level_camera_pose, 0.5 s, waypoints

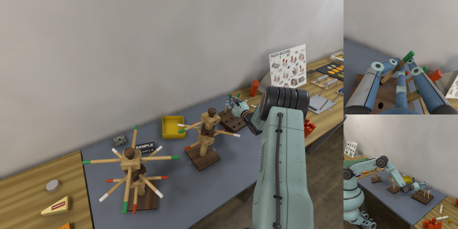R 349 589 774, -27 12 96, 96 -8 28, 17, tips 0 -10 148, 14 16 156, -15 12 156. Base. Head -29 42. Camera 730, 0 67 74, 100 0 0
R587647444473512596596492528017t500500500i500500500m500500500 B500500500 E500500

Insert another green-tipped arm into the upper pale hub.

R574636441482534592595483525002t500505498i500497500m501496499 E501500
